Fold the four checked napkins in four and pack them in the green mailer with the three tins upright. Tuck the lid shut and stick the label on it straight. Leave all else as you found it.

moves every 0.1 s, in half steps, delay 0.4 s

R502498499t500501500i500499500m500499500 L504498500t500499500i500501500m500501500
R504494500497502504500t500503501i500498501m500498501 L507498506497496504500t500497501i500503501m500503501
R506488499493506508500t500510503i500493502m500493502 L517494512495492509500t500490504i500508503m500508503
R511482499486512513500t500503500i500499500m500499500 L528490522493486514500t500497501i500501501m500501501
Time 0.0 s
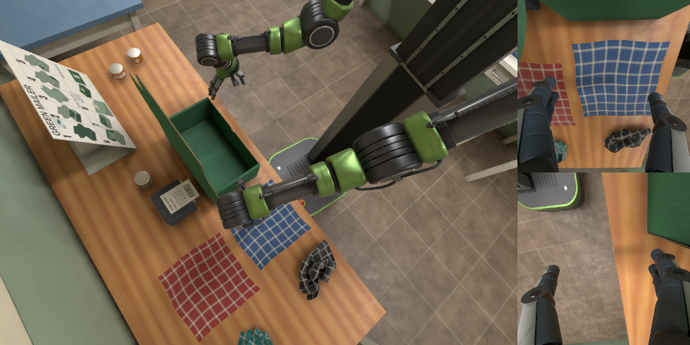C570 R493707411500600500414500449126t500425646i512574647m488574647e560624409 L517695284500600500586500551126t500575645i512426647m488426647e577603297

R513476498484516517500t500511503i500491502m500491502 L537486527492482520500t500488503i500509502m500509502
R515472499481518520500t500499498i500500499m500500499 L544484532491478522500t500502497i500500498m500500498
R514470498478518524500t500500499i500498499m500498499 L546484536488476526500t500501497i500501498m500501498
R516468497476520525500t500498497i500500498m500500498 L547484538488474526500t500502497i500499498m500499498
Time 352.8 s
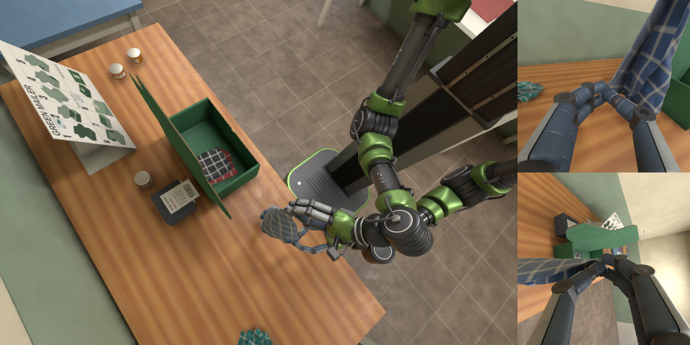C570 R538642275413531538482407533000t500494647i512506647m488503648e601643338 L552687259404521482481500598000t500506647i512496647m488496648e679657299

R512494516491496500500 L498486496485510501500
R518494525485494501500 L498480490475516499500
R520494528483492501500 L497474488469520499500
R523494531480490500500 L496472486464524499500
R526494532480490500500 L494470487462524500500
R526496532480490500500 L494470487462524498500
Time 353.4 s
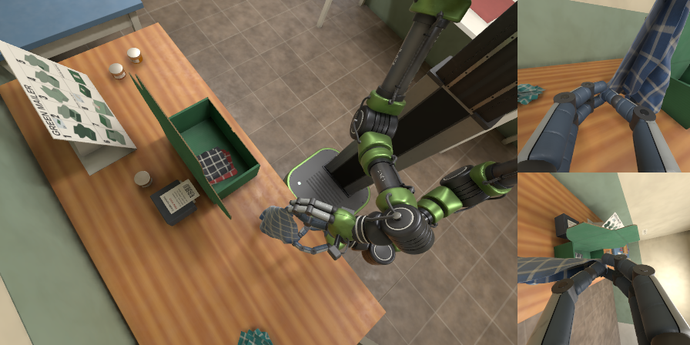C570 R539642277413532536481408535000t500494647i512506647m488503648e602644340 L552686258403520484485505599000t500506647i512496647m488496648e678657298

R526498532482490500500 L494470487462524498500
R524500528484490499500 L495472489464524499500
R526500527485490496500 L495474489466524498500
R525502526487490495500 L494476492466524498500
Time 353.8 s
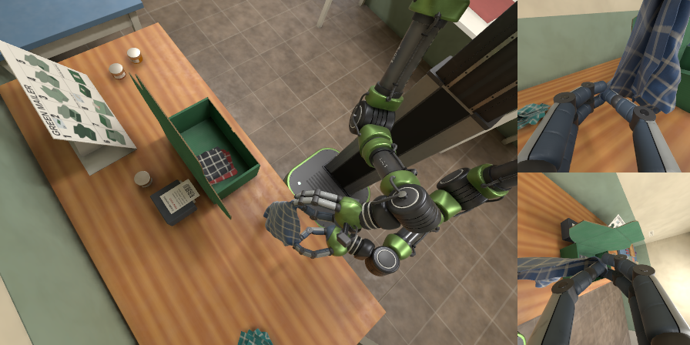C570 R543641281411535528479413544000t500494646i512506647m488503648e604649349 L551682256402518493498525597000t500506646i512496647m488496648e674657295

R524504526488490494500 L494474492466522498500
R523506525490490494500 L497476493466522498500
R523508525489490492500 L497476493467522500500
R523508525488490493500 L497478493467522500500
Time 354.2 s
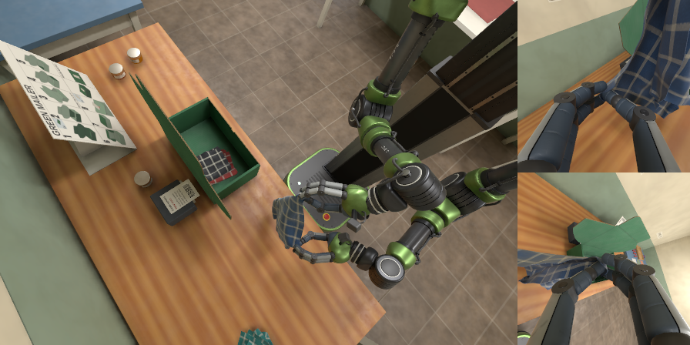C570 R547641285410539519475418551000t500494646i512506647m488503648e606652356 L550677254402518503511544589000t500506646i512496647m488496648e669656291

R522510523488490493500 L496478495466522498500
R524512522491490491500 L496478495466522498500
R523512520494490487500 L495480498466522498500
R522516518495490485500 L495480498466524498500
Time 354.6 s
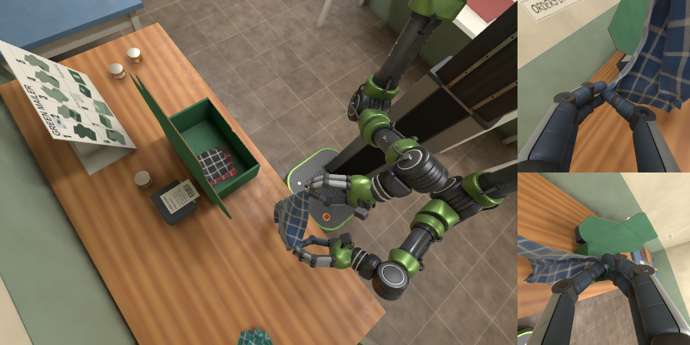C570 R551642289411543511469422554000t500494646i512506647m488503648e607654363 L549674253403520512522560577000t500506646i512496647m488496648e665655288

R522518518496488482500 L496482500466524498500
R521522517496488482500 L496480500467522500500
R521522517496488482500 L496482502467522500500
R521524517496490482500 L496482502465522501500
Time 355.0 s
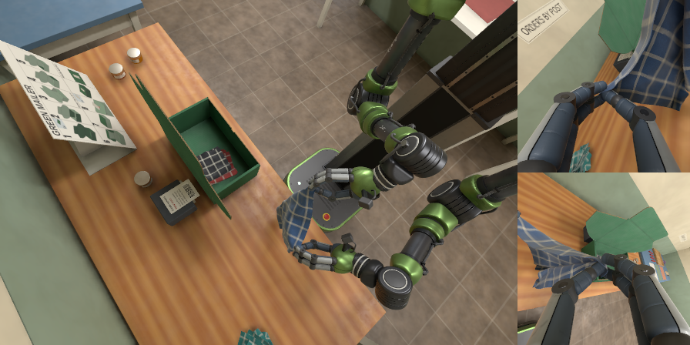C570 R555645292413549503461427556000t500494646i512506647m488503648e608655370 L549671252405524520531573560000t500506646i512496647m488496648e662654285

R521526517496490482500 L496484502464522499500
R520528515498490481500 L497486504466522498500
R522530514497490479500 L497484504466522498500
R522532514499490479500 L497484504466522498500
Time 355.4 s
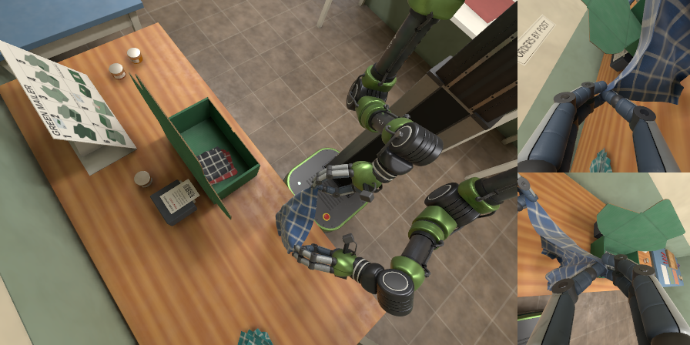C570 R558649294418558496450433555000t500494646i512506647m488503648e609656375 L548668252408528528538583540000t500506646i512496647m488496648e658653282

R522536514497492479500 L498484505464524499500
R521536512499492479500 L498486505464524499500
R521536512499490479500 L498486505467522500500
R520530508498490477500 L496488506467522500500
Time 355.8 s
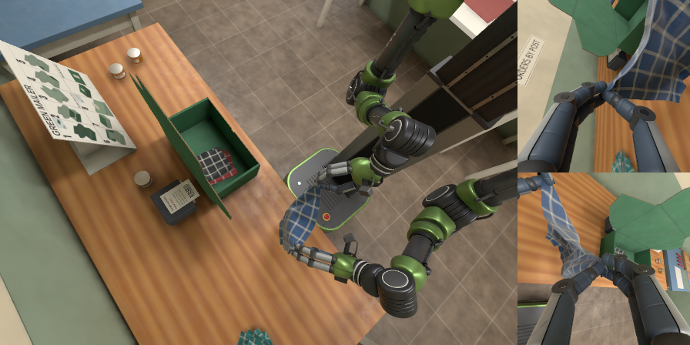C570 R562654296426566491440440553000t500494646i512506647m488503648e609656380 L547666252412535533542589518000t500506646i512496647m488496648e655653281

R519526507498492477500 L497492508469522499500
R519520502496504478500 L494496507478528500500
R522516494495516480500 L493498508487532500500
R526512485495528480500 L486502509495538498500
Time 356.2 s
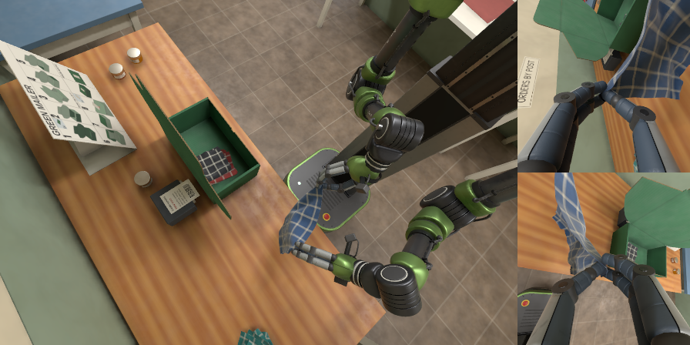C570 R565660298435575486430448550000t500494646i512506647m488503648e610657384 L547664253417542537543590494000t500506646i512496647m488496648e652652280

R533510476495534480500 L483506510496540497500
R535508472496536478500 L481508511498540496500
R536508469496538478500 L479510512497540499500
R536506469494536478500 L480510514497536499500
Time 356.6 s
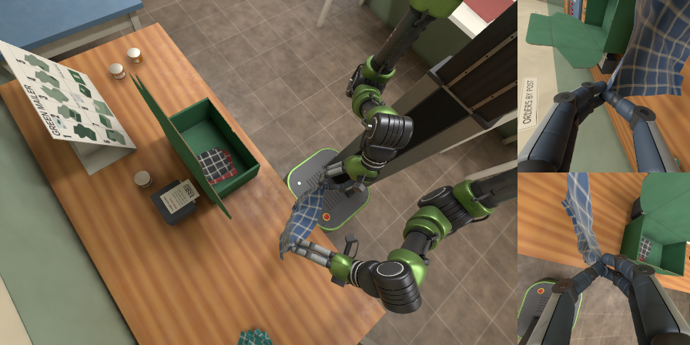C570 R569664298444582486426458553000t500494646i512506647m488503648e610657383 L546663254424547544541588476000t500506646i512496647m488496648e648650278

R535506470495534480500 L480510514497532499500
R530504475494528483500 L484508512499528498500
R524502480496522486500 L486506509499522498500
R515500489498514492500
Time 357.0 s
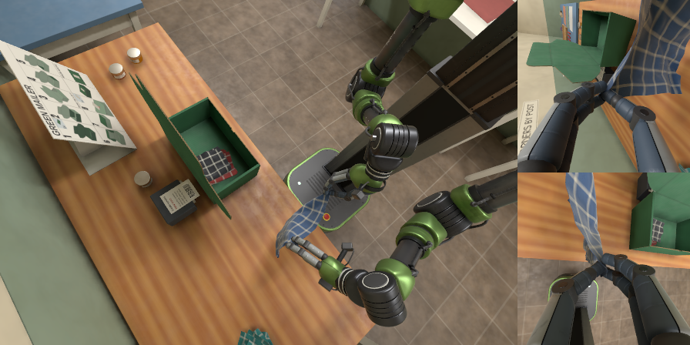C570 R574666293453588495434468569000t500494646i512506647m488503648e609656378 L543665256437549560535587466000t500506646i512496647m488496648e640646274

L497500504
hold
hold
hold
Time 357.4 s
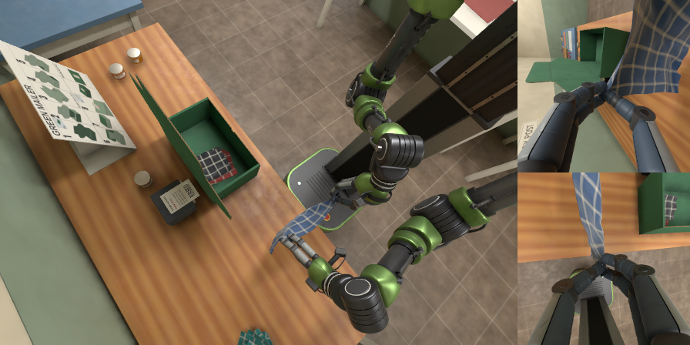C570 R579666289461592500444476579000t500494646i512506647m488503648e608656374 L540667258447550569530587461000t500506646i512496647m488496648e635643271

R501500502
hold
hold
hold
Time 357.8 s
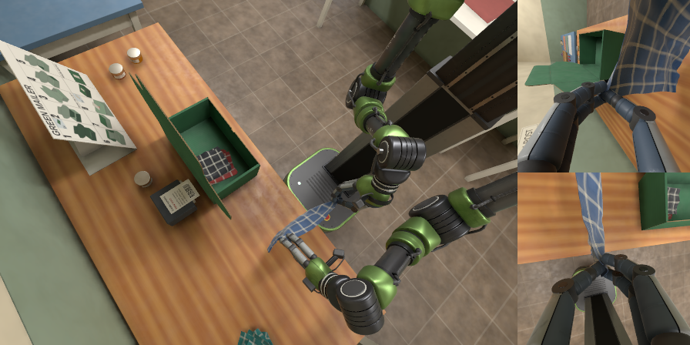C570 R580666288462592501445477580000t500494646i512506647m488503648e608656374 L540667258448550569530587460000t500506646i512496647m488496648e635642271

hold
hold
hold
hold
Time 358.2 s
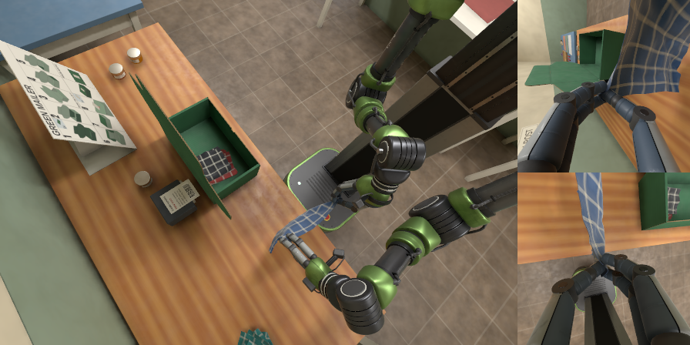C570 R580667288462592501445477580000t500494646i512506647m488503648e608656374 L540667258448550569530587460000t500506646i512496647m488496648e635642271

hold
hold
hold
R499504507 L496504506
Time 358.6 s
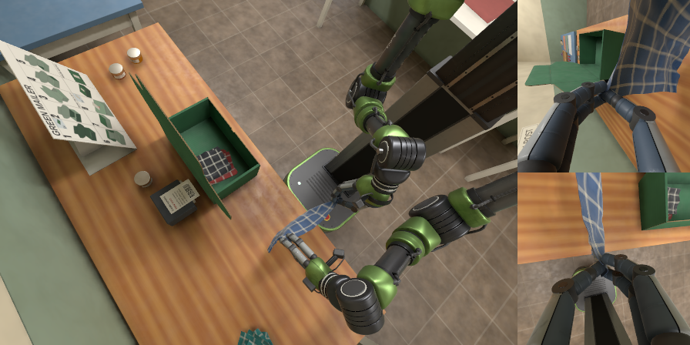C570 R580667288462592501445477580000t500494646i512506647m488503648e608656374 L540667258448550569530587460000t500506646i512496647m488496648e635642271

R495510513 L492510511
R492516520501502502500 L488516517
R489520523502502504500 L485520520
R484524527504502503500 L482524526
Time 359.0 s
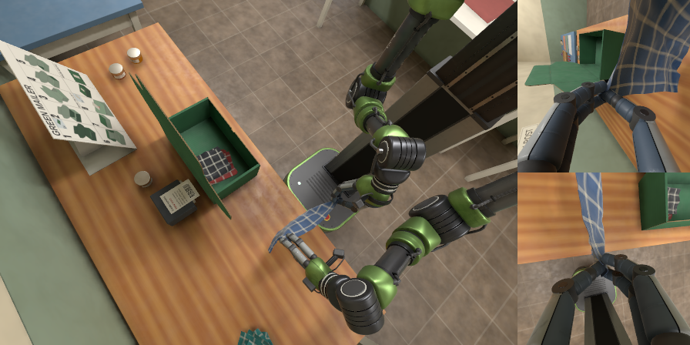C570 R580667288462592501445477580000t500494646i512506647m488503648e608656374 L539667258448550569530587460000t500506646i512496647m488496648e635642271

R481528531504500503500 L479528530
R477532535504500503500 L477532535
R475534536504500505500 L476534538
R475536536506502504500 L476534538
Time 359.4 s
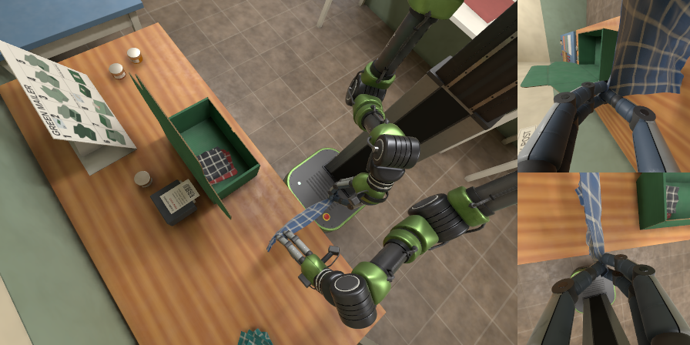C570 R578670292461592502446475580000t500494646i512506647m488503648e609656378 L537670261448550569530587460000t500506646i512496647m488496648e634642272

R476536533506502504500 L475534536
R478536533507502501500 L476534533
R478536533505502502500 L478534533
R480536532507502501500 L480534532
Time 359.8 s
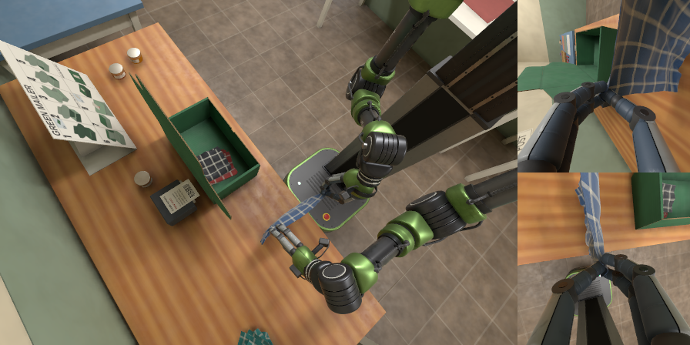C570 R573676297459591504446472580000t500494646i512506647m488503648e610657383 L533676267448550569530587460000t500506646i512496647m488496648e633642275

R480534532 L481536531
R481534529507500501500 L481534531
R481534529505500502500 L481534531
R481536529508502503500 L481536529
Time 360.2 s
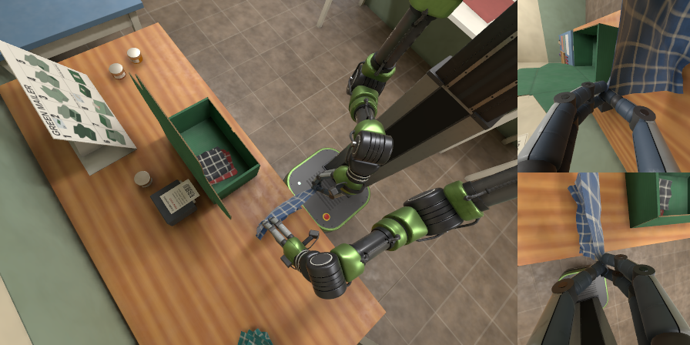C570 R569682303459591508448469579000t500494646i512506647m488503648e612657388 L528682272448550569530587460000t500506646i512496647m488496648e631642277

R479536530506502504500 L479536530
R480540532508502503500 L480538532
R478540533507502501500 L478538533
R480540532507502501500 L480540534
